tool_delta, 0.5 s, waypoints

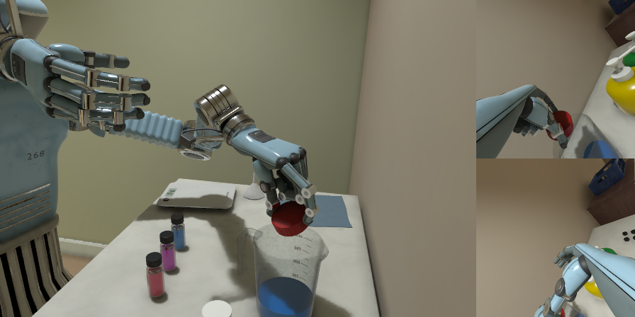R -148 49 484, 89 10 44, 42 20 -89, 108, tips 16 23 126, 25 155 127, 7 155 127, -11 156 122, -28 156 103. L 85 276 535, 18 98 -12, -65 21 73, 32, tips 16 -50 128, 17 -128 128, 6 -69 74, -9 -63 62, -21 -62 54. Camera 1224, 0 32 95, 100 0 0

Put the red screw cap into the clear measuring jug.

R500500500500500500500 L503510550500500500485t499498500i500504499m500501498r499500501l501500500
